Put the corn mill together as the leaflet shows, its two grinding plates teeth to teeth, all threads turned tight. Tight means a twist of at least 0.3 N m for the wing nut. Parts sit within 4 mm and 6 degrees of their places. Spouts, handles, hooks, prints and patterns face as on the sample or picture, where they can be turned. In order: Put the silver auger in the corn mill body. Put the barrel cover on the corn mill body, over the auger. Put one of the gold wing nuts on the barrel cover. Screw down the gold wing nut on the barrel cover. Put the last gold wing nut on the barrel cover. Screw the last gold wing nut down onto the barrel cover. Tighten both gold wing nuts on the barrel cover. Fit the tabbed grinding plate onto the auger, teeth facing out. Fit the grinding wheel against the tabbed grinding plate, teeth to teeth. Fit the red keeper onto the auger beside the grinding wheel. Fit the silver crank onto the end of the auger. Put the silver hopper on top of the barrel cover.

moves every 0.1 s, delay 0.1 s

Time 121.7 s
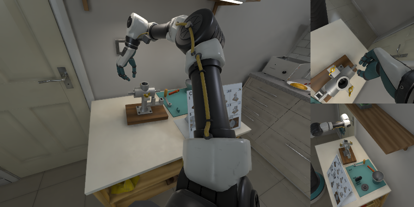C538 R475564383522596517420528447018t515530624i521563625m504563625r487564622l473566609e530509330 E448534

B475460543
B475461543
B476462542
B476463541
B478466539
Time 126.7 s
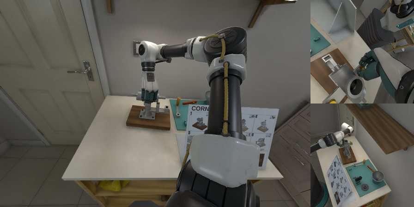C538 R502585366491598515526517405018t515530624i521563625m504563625r487564622l473566609e551516330 E448534

R500499498
hold
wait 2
Rt500505500i500495500m500495500r500494500l500495500
hold
Rt500505500i500494500m500497500r501494500l500494500
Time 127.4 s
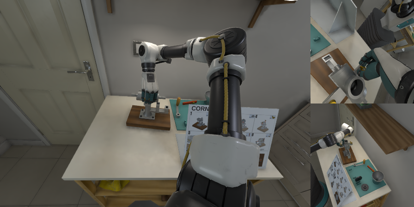C538 R502585366491598515526517405012t515534625i521559626m504561626r487560622l472562609e551516330 E448534

Rt500505500i500494500m500500499r501494500l500494500
Rt500505500i500494500r500494500l500494500
Rt500505500i500494500r500494500l500494500
Rt500505500i500498500r500500499
Rt501508497i499493497m500497499r501496498
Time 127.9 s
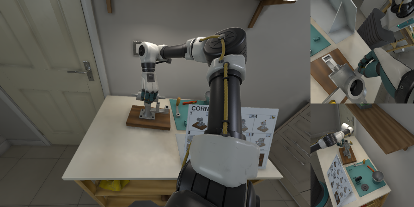C538 R502585366491598515526517405004t515539625i522554627m504562625r487554623l472554610e551516330 E448534

Rt503525488i498485492m501493497r501494497
Rt506538477i498478488m501488495
R500498499500501500500t507541474i498476486m501488495r501493497
R500498498500507500500i499475487
R499497496500513500500i498476488
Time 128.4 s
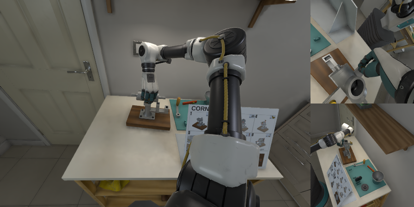C538 R502585366491598515525517405000t515542624i521551625m504561625r487554622l472553610e551516330 E448534

R499497496501516500500i498478488m500487494
R499498495501517500500
R498498495500513500500t509540475i499487493m500486494r502489495
R498498496500509500500i499492496m500485493
R498498496500507500500t511540475i499486492m500486494r502489495
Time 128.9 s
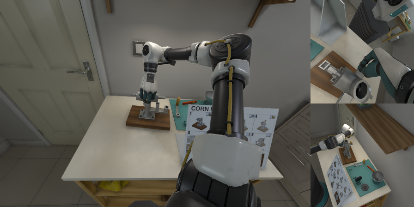C538 R502585366495598517502517401000t511541623i520543622m504562625r486557623l472553610e555519330 E448534

R497498496501507500500r502489496
R497498496501507500500r502490496
R497498496500507500500
R497498496500507500500t513541475i499487492
R497498496501507500500m500487494
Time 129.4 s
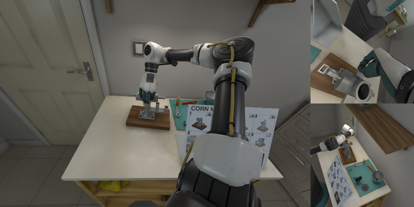C538 R502585365497598517492517402000t511540624i520542622m504561625r486558622l472553610e558521330 E448534

R497498496501507500500
R497498497500507500500t514541475
R496498497500507500500t514541474
R496498497501507500500
R496498497501507501500
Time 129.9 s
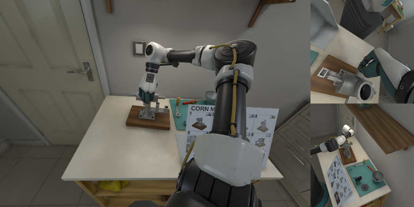C538 R502585365499598518482517403000t511540624i520542621m504562625r486558622l472553610e560522330 E448534

R496498497500507501500
R496498497500507500500t515542474
R496498497501507500500
R496498497501507500500
R496498497500508500500
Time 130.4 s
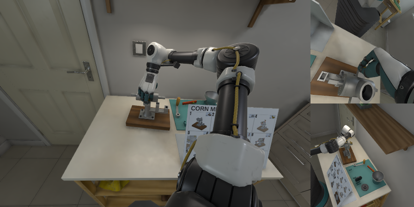C538 R502585364500598518472518406000t511540624i520542621m504562625r486558622l472553610e562524329 E448534

R496498497500512500500t516542474
R495498496501515501500
R495498497501513501500
R499498499500498500500
Rt518542473
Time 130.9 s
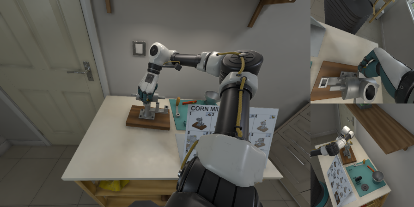C538 R502585364503598518457517411000t511540624i520541621m504562625r486559623l472553610e565527329 E448534

Rt518543473i499486492m500485493l500499500
Rl500498500
hold
Rm501485494
R497498499501504500500t518543473
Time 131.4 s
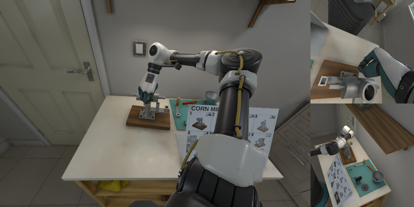C538 R503585364502598517463517409000t511540624i520541622m504562625r486558622l472551610e565526329 E448534

R496498499501506500500t519543473
R496498498501507501500t519544472
R496498498501507501500m500484493
R496498499500505500500r502489495
hold
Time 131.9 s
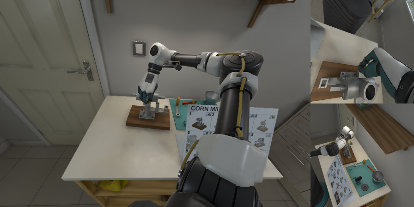C538 R502585364503598518455517412000t511539624i520541621m505561626r487559623l472551609e566528329 E448534

hold
R497498500501496500500t517537480i499489493m500487494r501491497
R498498500501489500500t507515495i500496498m500495498r500497499
R498498501501486500500t500499500i500501500m500501500r500501500l500501500
R498498501501486500500t500496500i500503500m500503500r500504500l500503500
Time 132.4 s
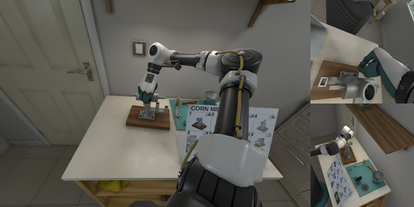C538 R502585364502598518465517408000t511540624i521542622m505561626r487558622l472551609e563525329 E448534

R498498500501491500500t500494500i499504500m500506500r500506500l500506500
R498499499500496500500t503490500i500515501m500510500r500509500l500513500
Rt504492500i500520502m499505500r501505500l500509500
R497498499t503496500i500525503m499500500r501500499l500507500
Rt502499501i499521503m499496500l500504500
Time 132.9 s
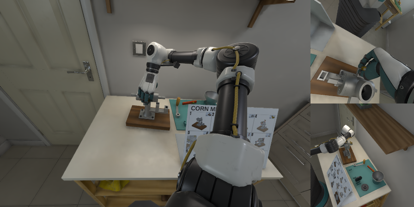C538 R502585365499598518476517405019t513530624i521558623m504570625r487567622l472563609e561523330 E448534

R499496498t501501501i500505502m500494500r500497500
R501492498i500495501
R500487498501498501500t501501500r500499500
R498483496502496501500
R493482494503490501500
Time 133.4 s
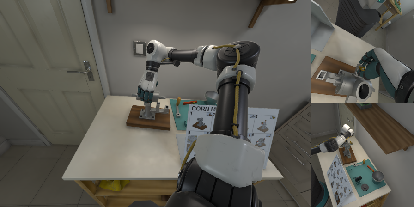C538 R502581364498598519478518404018t515531625i520564625m504563625r488564622l472566610e561520329 E448534

R489483492505484501500
R485486492507478501500
R484489493509475502500
R484492497509473503500
R484493500509473503500
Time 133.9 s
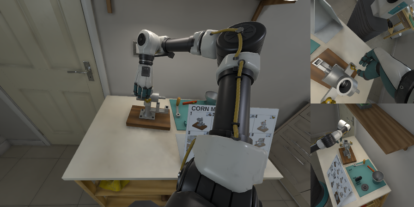C538 R494574362487595528512530405018t515531625i520564625m504563625r488563622l472566610e553509325 E448534

R485495503509472502500
R486497506508472502500
R487499508508473502500
R488500509508473502500
R489501509508472502500
